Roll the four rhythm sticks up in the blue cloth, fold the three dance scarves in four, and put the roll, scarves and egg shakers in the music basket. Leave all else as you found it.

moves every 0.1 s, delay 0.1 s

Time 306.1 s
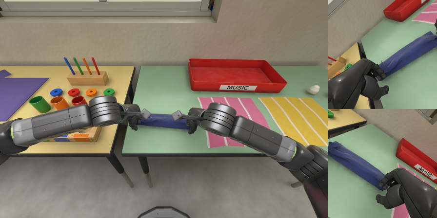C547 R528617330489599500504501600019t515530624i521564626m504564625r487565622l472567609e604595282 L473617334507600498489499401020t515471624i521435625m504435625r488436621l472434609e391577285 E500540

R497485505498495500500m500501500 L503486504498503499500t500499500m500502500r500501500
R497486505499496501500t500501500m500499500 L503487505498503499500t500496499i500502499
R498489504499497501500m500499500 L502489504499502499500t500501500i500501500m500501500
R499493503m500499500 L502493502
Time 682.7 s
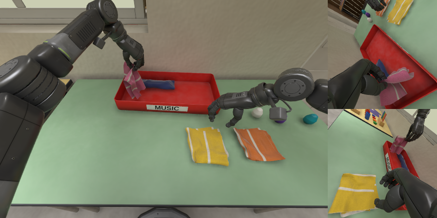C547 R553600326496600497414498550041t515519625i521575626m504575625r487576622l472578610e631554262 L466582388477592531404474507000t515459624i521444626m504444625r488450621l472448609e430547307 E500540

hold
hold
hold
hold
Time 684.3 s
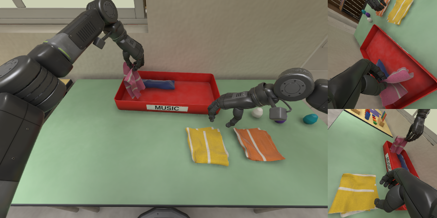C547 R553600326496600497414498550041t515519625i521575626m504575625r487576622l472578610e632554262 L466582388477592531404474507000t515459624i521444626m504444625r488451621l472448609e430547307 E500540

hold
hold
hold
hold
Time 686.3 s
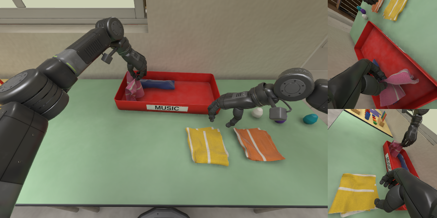C547 R553600326496600497414498550041t515519625i521575626m504575625r487576622l472578610e632554262 L470595387476592531404472507000t515459624i521444626m504444625r488451621l472448609e429555308 E500540

L516510499
L515508499
L514510498
L512510498
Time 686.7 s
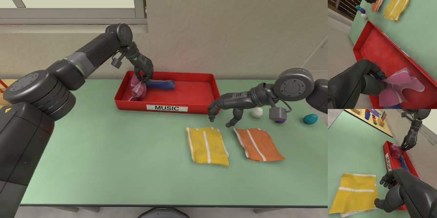C547 R553600326496600497414498550041t515519625i521575626m504575625r487576622l472578610e631554262 L475598387475592531404472507000t515459624i521444626m504444625r488451621l472448609e432555308 E500540

L511511498
L509512499
L507514499
L506515499
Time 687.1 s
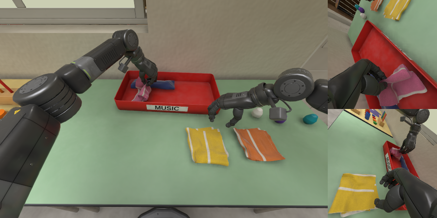C547 R553600326496600497414498550041t515519625i521575626m504575625r487576622l472578610e631554262 L480604387475592531404472506000t515459624i521444626m504444625r488451621l472448609e435558309 E500540

L505515498
L504514498
L502511499
L501509499
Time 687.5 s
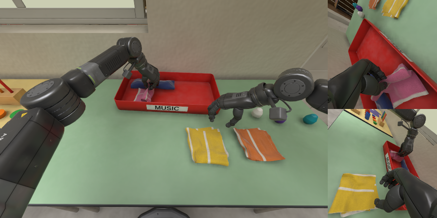C547 R553600326496600497414498550041t515519625i521575626m504575625r487576622l472578610e631554262 L482609386476592531404472507000t515459624i521444626m504444625r488451621l472448609e435561309 E500540

hold
hold
hold
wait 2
L503503499500500501500
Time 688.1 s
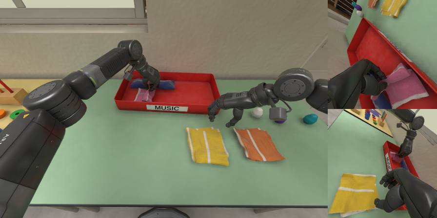C547 R553600326496600497414498550041t515519625i521575626m504575625r487576622l472578610e631554262 L482611386476592531404472507000t515459624i521444626m504444625r488451621l472448609e436562309 E500540

L506505498
L510508497500501502500
L511509497501501502500
L513510497501501502500
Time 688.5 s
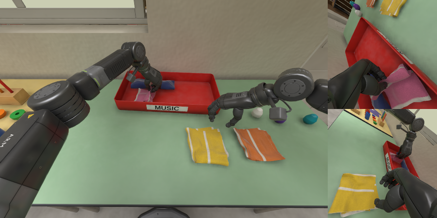C547 R553600326496600497414498550041t515519625i521575626m504575625r487576622l472578610e631554262 L485613386474591531405470507000t515459624i521444626m504444625r488451621l472448609e439563309 E500540

L512510497500501502500
L513511497500501502500
L512511497500501502500
L512511497500501501500
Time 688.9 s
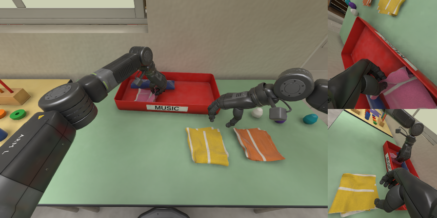C547 R553600326496600497414498550041t515519625i521575626m504575625r487576622l472578610e631554262 L490618385471590532406467509000t515459624i521445626m504444625r488451621l472448609e444565309 E500540

L511511498499501501500
L509511498499501501500
L508510498500501501500
L506508498501501501500
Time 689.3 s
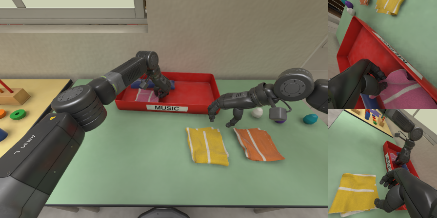C547 R553600326496600497414498550041t515519625i521575626m504575625r487576622l472578610e631554262 L494622385471590531406466510000t515459624i521445626m504444625r488451621l472448609e448566309 E500540

L504507499
L503506499
L502505499
hold
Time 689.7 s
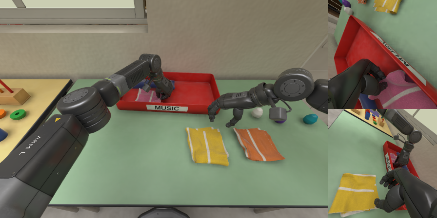C547 R553600326496600497414498550041t515519625i521575626m504575625r487576622l472578610e631554262 L496624384470590532407465511000t515459624i521445626m504444625r488451621l472448609e451567308 E500540

L499501499
hold
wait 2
L500500499t501496499i500504499r500498501l500498500
L501499499t500501499i500500499m500499500r499494501l500494500
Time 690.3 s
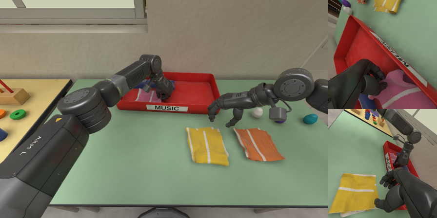C547 R553600326496600497414498550041t515519625i521575626m504575625r487576622l472578610e631554262 L496624384470590532407465511000t515460624i521444626m504444625r488450621l472448609e451567308 E500540

Lt500504500i500498499r500492500l500493500
L501498499t500509500i500493499m500493500r500489500l500489500
L502498499t500506501i500496501m500497501r500495500l500495500
L502497499t500508501i500493501m500493501r500492500l500492500
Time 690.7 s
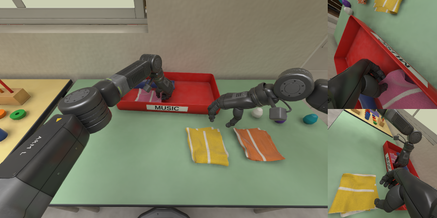C547 R553600326496600497414498550041t515519625i521575626m504575625r487576622l472578610e631554262 L497624384470590532407465510009t515465624i521441625m504440625r488441622l472439609e452567308 E500540

L502498498t500503500i500497500m500498500r500497500l500497500
L502497498t500508500i500492500m500493500r500492500l500492500
L503496499t500501500i500499500m500499500r500499500l500499500
L504494499t500505500i500495500m500495500r500495500l500494500
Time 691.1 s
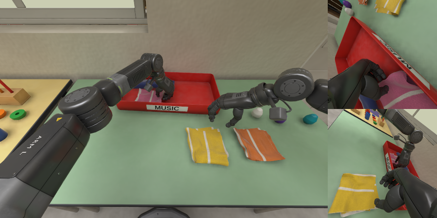C547 R553600326496600497414498550041t515519625i521575626m504575625r487576622l472578610e631554262 L498623384470590532407465510022t515472624i521434625m504435626r488434622l472432609e452567308 E500540

L505493498t500501500i500499500m500498500r500498500l500498500
L504490498t500507500i500493500m500492500r500492500l500492500
L503488499t500502500i500499500m500499500r500499500l500499500
L501487499t500506500i500494500m500494500r500494500l500495500
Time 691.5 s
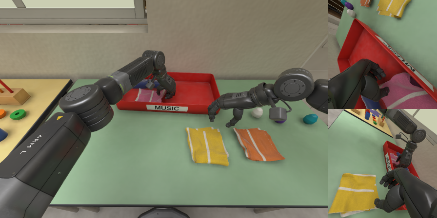C547 R553600326496600497414498550041t515519625i521575626m504575625r487576622l472578610e631554262 L500619384470590532407465511031t515476625i521430625m504430626r488429622l472427609e453565308 E500540

L500488499t500502500i500499500m500499500r500499500l500499500
L499490499t500505500i500495500m500495500r500495500l500495500
L499492500l500497500
L499495499
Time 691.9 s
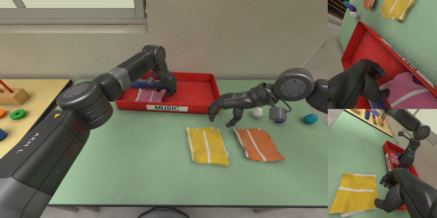C547 R553600326496600497414498550041t515519625i521575626m504575625r487576622l472578610e631554262 L500615384470590532407465511038t514480624i521427625m504426626r488426622l472424609e453563309 E500540

hold
L499500499
hold
hold
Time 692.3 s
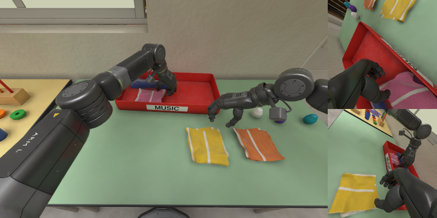C547 R553600326496600497414498550041t515519625i521575626m504575625r487576622l472578610e631554262 L500614384470590532407465510042t514481624i521425625m504425626r488424622l472422609e453562309 E500540

R496502498501498499500i500499500 L497489498499499498500e493492501
R492504496502495498500t500501500m500499500r500499500l500499500 L493478497499498497500
R489505494502493497500 L488470495499497495500
R487506494503492497500t500502500i500499500r500498500 L485471492499496494500
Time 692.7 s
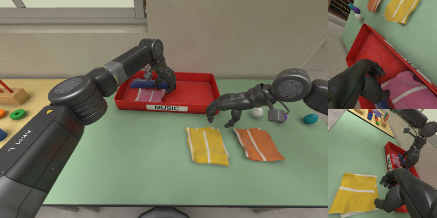C547 R551601325498600498411499545040t515519625i521574626m504575625r487575622l472577610e631554264 L498607383473591530405469509042t514481624i521425625m504425626r488424622l472422609e448558309 E500540

R486507493503492497500t500501500m500499500 L479474489498493494500
R484507493504491497500t500501500i500499500l500499500 L475479486497491494500
R484507493504491497500i500499500m500499500 L470484482496490493500
R484507493504491498500t500501500r500499500 L466485478496489493500e447500489
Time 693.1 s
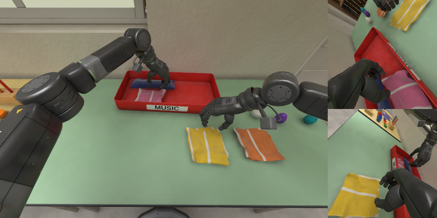C547 R546604323501600503406500535038t515520625i521574626m504574625r487574622l472576610e629554266 L491598379477594525403476500042t514481624i521425625m504425626r488424622l472422609e436557309 E500540

R484506493504491498500i500499500m500499500l500499500 L462487475496489493500e445500485
R485506493504491498500r500499500l500499500 L461489472496489493500e446502481
R485507493504492498500t500501500i500499500m500499500l500499500 L460492470496489493500e447505477
R486507494504492498500r500499500l500498500 L460493470496489493500e450505474
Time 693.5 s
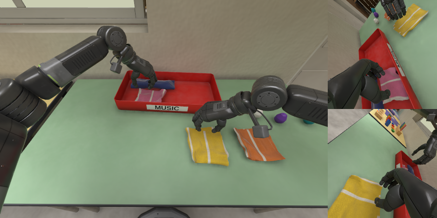C547 R540606321504600508403502524037t515521625i521573625m504573625r487573622l472575610e627555270 L476594368483597518402486486042t514481624i521425625m504425626r488424622l472422609e414558303 E500540

R487507495504492498500t500501500i500499500m500499500 L462494470496489493500e454504472
R488508495503492498500t500501500 L464496471496490494500
R489510495503493498500i500499500m500499500 L466497471495490494500
R490510496503493498500t500501500r500499500 L467498471495489495500
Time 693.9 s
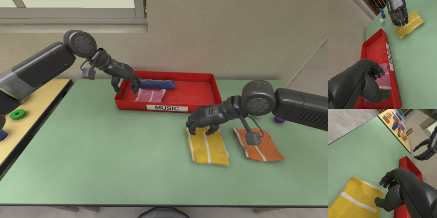C547 R535609319505599514401504513035t515522625i521572625m504572625r487572622l472574610e625555274 L461591356490599511404494472042t514481624i521425625m504425626r488424622l472422609e395560292 E500540

R491510496503494498500m500499500 L468498470495489495500
R491510496503494499500t500501500i500499500 L468498469496489495500
R492510497502495499500 L470499471496491496500
R494510498502496499500 L474500473496492496500
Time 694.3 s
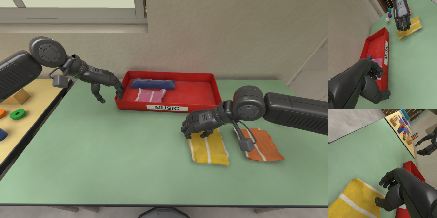C547 R531613318506598518400505504033t515523625i521571625m504571625r487571622l472574610e622557278 L449590344496600504409499458042t514481624i521425625m504425626r488424622l472422609e382561278 E500540

R495509498502496499500 L479500478496493497500
R497507498502497499500 L485500483497495498500
L492500490499497499500
hold
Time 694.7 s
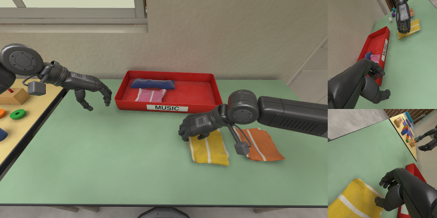C547 R529616317507598521400507500033t515523625i521570625m504571625r487571622l472574610e621558280 L441590336500600500413500450042t514481624i521425625m504425626r488424622l472422609e374561267 E500540

hold
hold
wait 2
L501501500
hold
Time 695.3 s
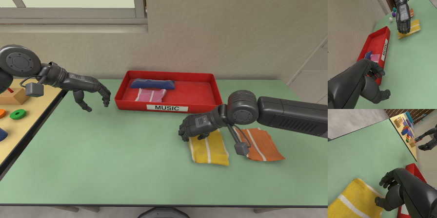C547 R529616317507598521400507500033t515523625i521570625m504571625r487571622l472574610e621558280 L441590335500600500414500450042t514481624i521425625m504425626r488424622l472422609e373561266 E500540

hold
hold
R500506500500499501500 L500500500
R500512500500498502500e499503500
R500517500500497502500
